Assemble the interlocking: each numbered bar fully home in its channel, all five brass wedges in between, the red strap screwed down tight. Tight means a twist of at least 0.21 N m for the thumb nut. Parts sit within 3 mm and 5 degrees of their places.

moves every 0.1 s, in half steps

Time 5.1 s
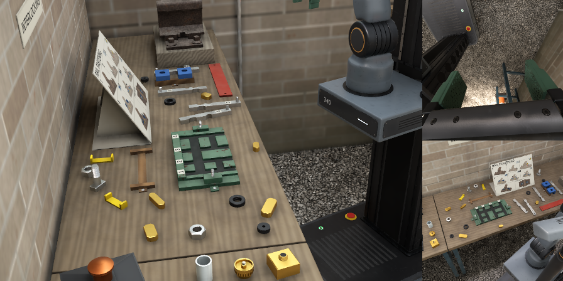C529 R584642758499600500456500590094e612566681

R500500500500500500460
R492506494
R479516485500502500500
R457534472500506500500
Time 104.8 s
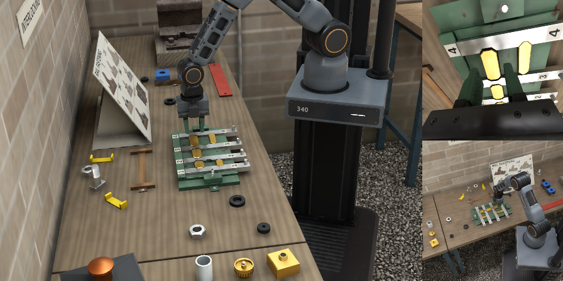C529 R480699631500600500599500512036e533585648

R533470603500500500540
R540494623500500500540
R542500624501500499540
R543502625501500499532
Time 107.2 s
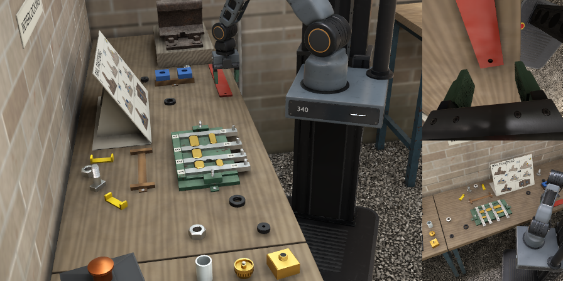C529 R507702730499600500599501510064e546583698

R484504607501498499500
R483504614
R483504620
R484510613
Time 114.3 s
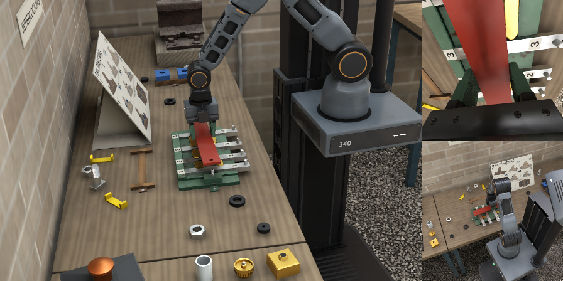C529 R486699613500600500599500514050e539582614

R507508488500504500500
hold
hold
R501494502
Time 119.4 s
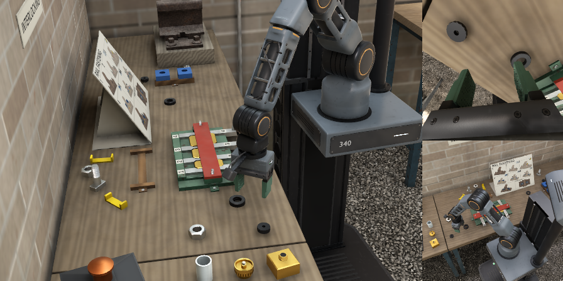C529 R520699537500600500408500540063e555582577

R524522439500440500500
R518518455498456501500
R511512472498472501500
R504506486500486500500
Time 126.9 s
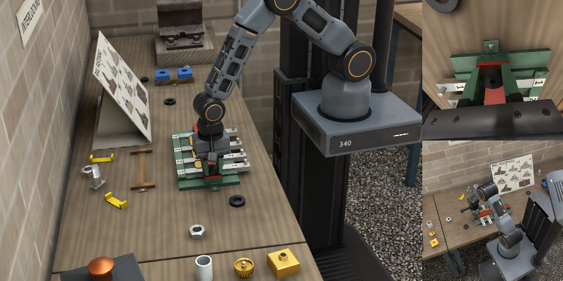C529 R493705576500600500401500489029e539586594

R502504499502624499500
R502504499502624499500
R502504499502624501500
R502504499500624500500
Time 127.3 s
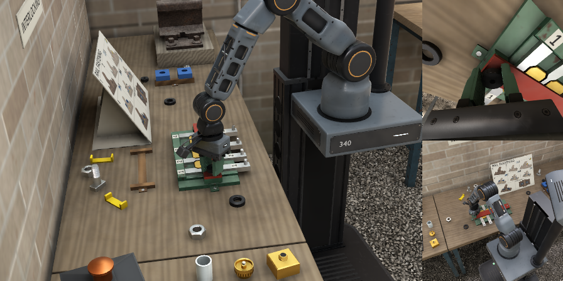C529 R493705576500600500429500570029e539586594

R503504497500622500500
R503504497500622500500
R503504497500622500500
R501504498502624499500
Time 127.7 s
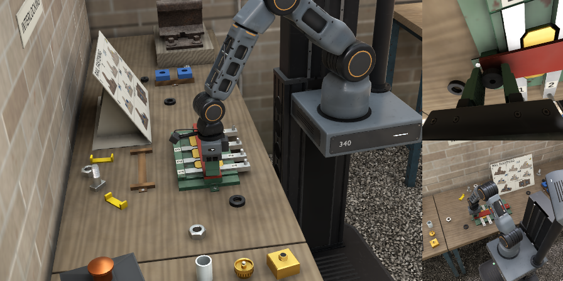C529 R493705576500600500497500600029e539587594

R503504497502624499500
R503504497502626499500
R501502498502624499500
R501502498502624499500
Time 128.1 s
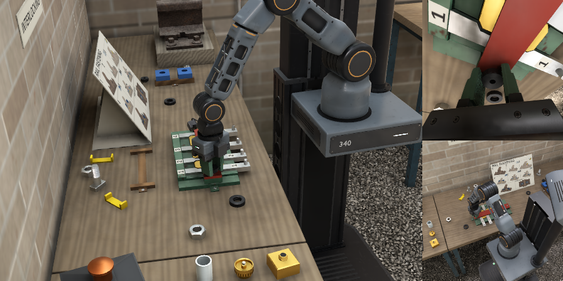C529 R493705576500600499582500557029e539587594

R501502498502624499500
R501502498502622499500
R501502496502624499500
R501502498502624499500
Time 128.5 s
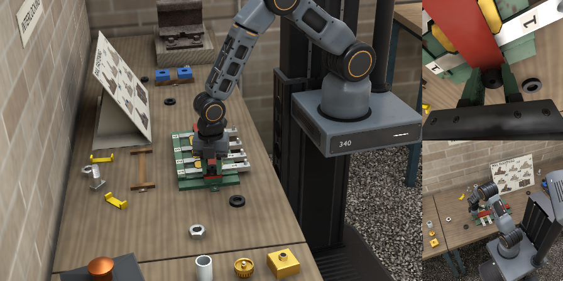C529 R493705576500600499599500484029e539586594

R501502498502620499500
R501502498502602499500
R499502498500578500500
R499502498500544500500
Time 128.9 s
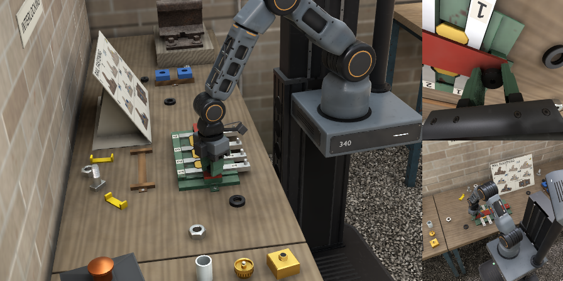C529 R493706576500600500560500420029e539587594

R499502498500518500500
hold
hold
R499502498500500500512
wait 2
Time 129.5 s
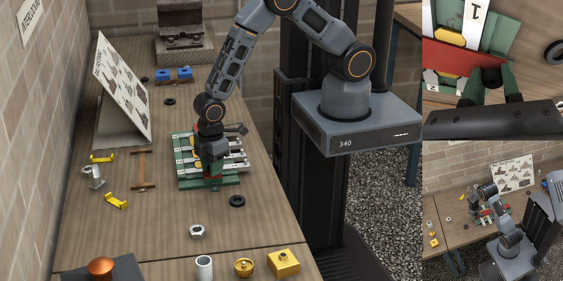C529 R493706576500600500558500418029e539587594

hold
hold
hold
R500500500500496500500
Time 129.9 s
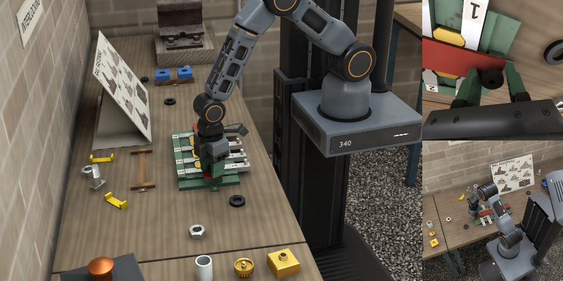C529 R493706575500600500558500418041e538587594

R502500499500470500500
R502498499500440500500
R500498500500412500500
R500500500499394498500
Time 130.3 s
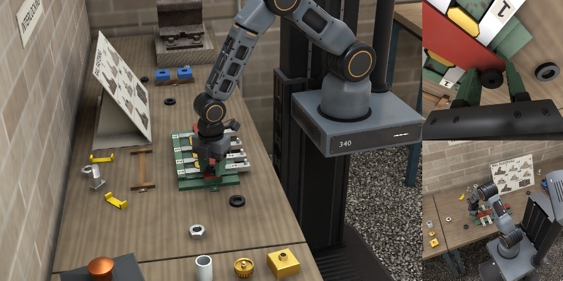C529 R493706575500600500589500454041e539587594

R500500500499388498500
R500500500500384500500
R500500500500384500500
R500500500500384500500
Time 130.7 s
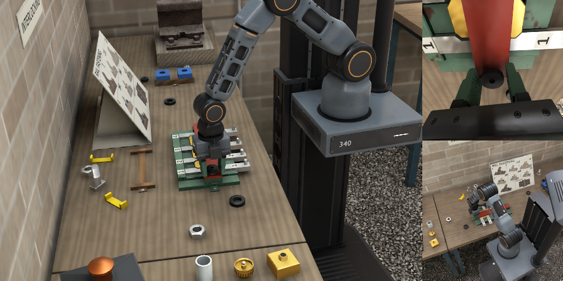C529 R493706575500600500594500535041e539587594

R500500500499384498500
R500500500499384498500
R500500500500386500500
R500500500500386500500
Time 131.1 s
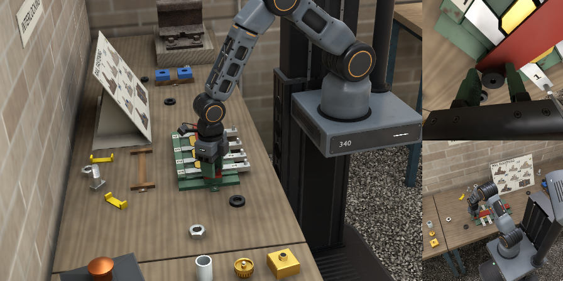C529 R493706575500600500537500593041e539587594

R500500500499384498500
R500500500499384498500
R500500500500386500500
R500498500500386500500
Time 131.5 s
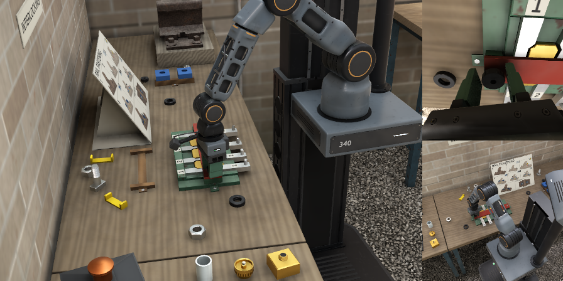C529 R493706575500600500466500594041e539587594

R500500500500384500500
R500500500499384498500
R502500499499386498500
R500500500500386500500
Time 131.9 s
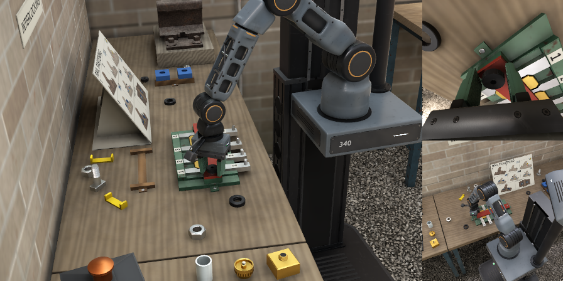C529 R493706575501600500408500538041e539587594

R500500500500384500500
R500500500500384500500
R500500500499386498500
R500500500499386498500
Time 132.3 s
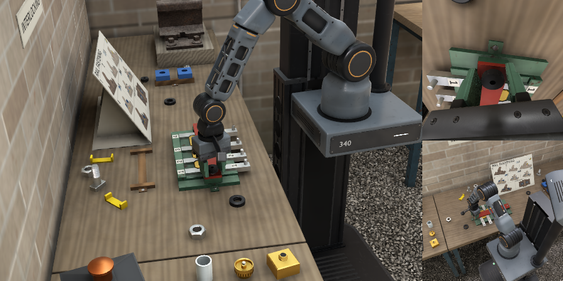C529 R493706575500600500414501449041e539587594

R500500500500386500500
R500500500498386501500
R500500500500404500500
R501500502500426500460
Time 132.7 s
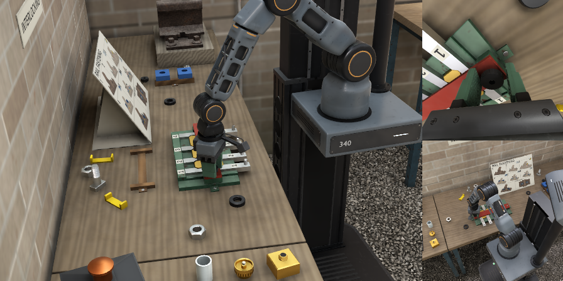C529 R493706575500600500471500404041e539587594

R500500500500460500500
R500500500500486500500
hold
hold
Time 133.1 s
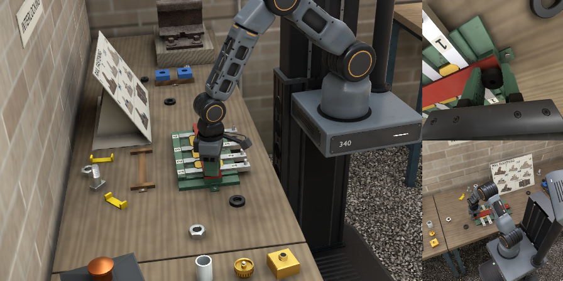C529 R493706576500600500483500401029e539587594

hold
R499500498500506500500
R501500498500530500500
R501500498500560500500
R501500498500588500500
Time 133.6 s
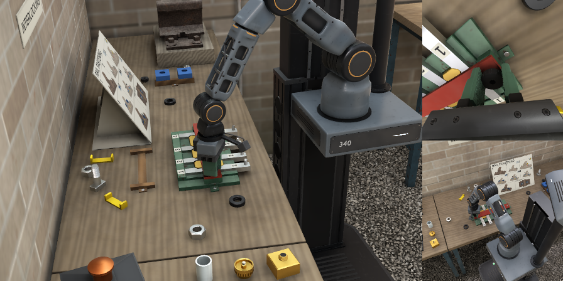C529 R493706576500600500463500407029e539587594

R501500498500606500500
R501500498500614500500
R501500498500618500500
R501500498501618502500
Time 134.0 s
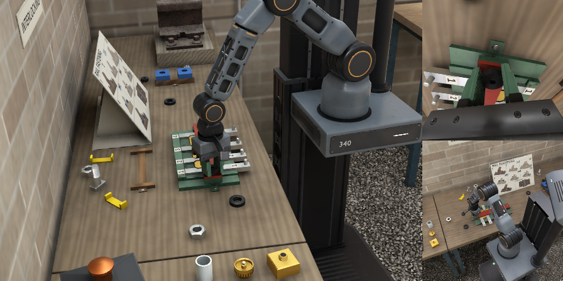C529 R493706576500600500413500451029e539587594

R501500498501618502500
R502500499500618500500
R502500499500618500500
R502500499500618500500
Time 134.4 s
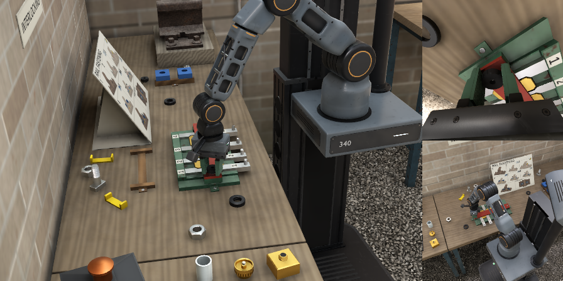C529 R493706575500600500409500542029e538587594

R502500499500618500500
R502500499500620500500
R502500499502618501500
R502500499502616499500
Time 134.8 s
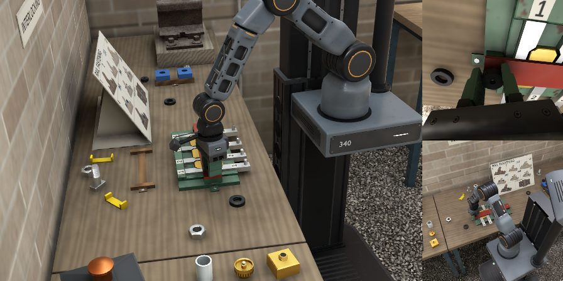C529 R493706576500600500470500595029e538587594

R502500499502616499500
R502500499502618501500
R501500498502616499500
R501500498502616499500
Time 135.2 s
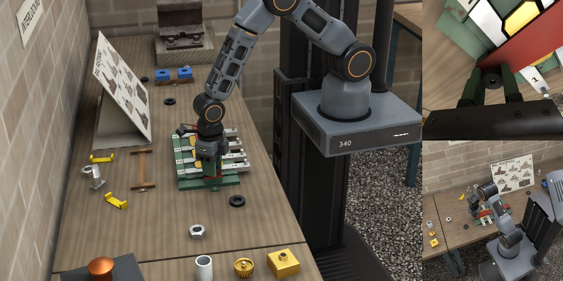C529 R493706576500600499550500586029e538587594

R501500498502616499500
R501500498502618499500
R501500498502616499500
R501500498502618499500
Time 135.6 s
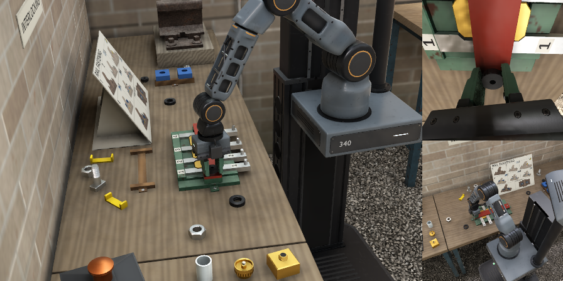C529 R493706576500600499598500522029e538587594

R501500498502618499500
R501500498502616499500
R501500498502612499500
R501500498502596499500
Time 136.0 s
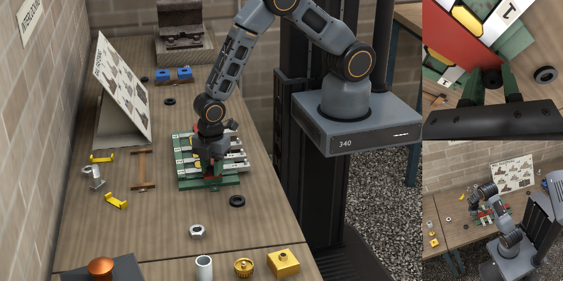C529 R493706576500600500582500443029e538587594

R501500498500576500500
R501500498500542500500
R501500498500516500500
hold
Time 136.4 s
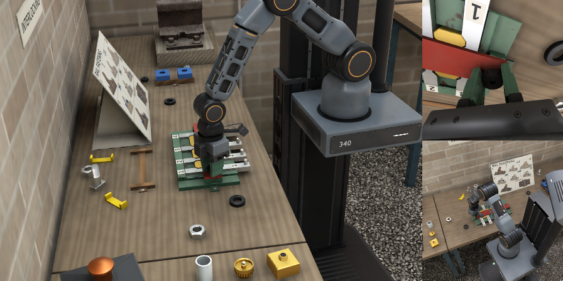C529 R493706576500600500558500418029e538587594

hold
R501500498500500500512
hold
hold
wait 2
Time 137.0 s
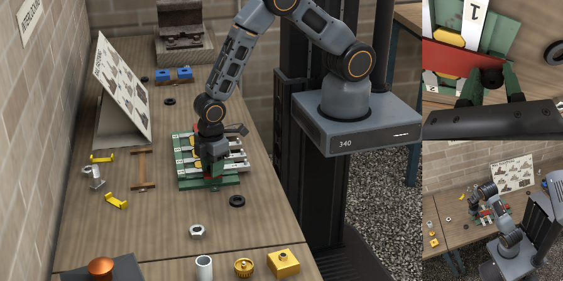C529 R493706575500600500558500418037e539587594

hold
R500500500500496500500
R500500500500470500500
R498500501500440500500
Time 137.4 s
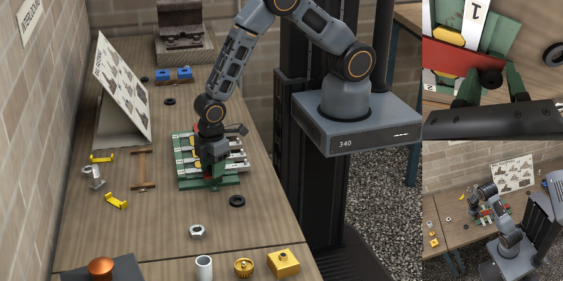C529 R493706575500600500564500423041e539587594

R498500501500412500500
R500500500499394498500
R502500499499386498500
R500500500500384500500
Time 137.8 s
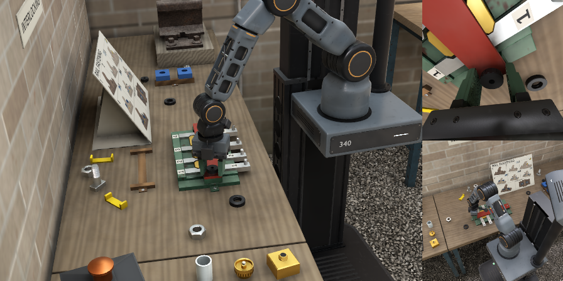C529 R493706575500600500599499483041e538587594

R500500500500384500500
R500500500500384500500
R500500500500384500500
R500500500499384498500
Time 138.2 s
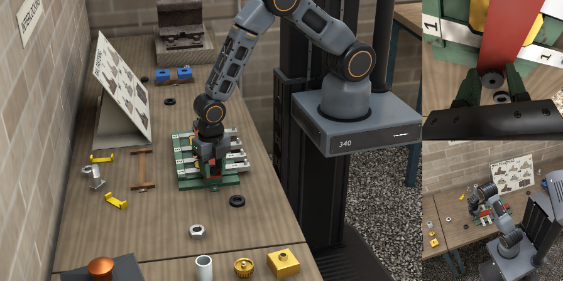C529 R493706575500600500578500562041e538587594

R500498500499384498500
R500500500500384500500
R500500500500386500500
R500500500500384500500
